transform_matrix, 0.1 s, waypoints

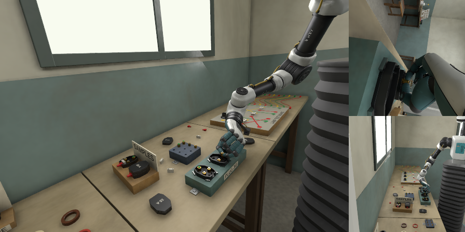R 367 -241 56, 82 8 -57, -3 99 10, 0, tips 18 35 106, 19 56 108, 6 43 68, -10 42 60, -21 40 54. Base. Camera 639 215 375, -25 -92 -30, -95 28 -9
matrix: -0.571 -0.032 0.820 0.367 0.064 0.995 0.083 -0.241 -0.818 0.099 -0.566 0.056; gripper: 0.000; thumb: 0.018 0.035 0.106; index: 0.019 0.056 0.108; middle: 0.006 0.043 0.068; ring: -0.010 0.042 0.060; little: -0.021 0.040 0.054
base: 0.000 0.000 0.000

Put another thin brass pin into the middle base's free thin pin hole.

matrix: -0.571 -0.032 0.820 0.366 0.063 0.995 0.082 -0.241 -0.818 0.099 -0.566 0.056; gripper: 0.001; thumb: 0.018 0.037 0.105; index: 0.020 0.053 0.106; middle: 0.006 0.044 0.067; little: -0.021 0.040 0.055
base: 0.000 0.000 0.001
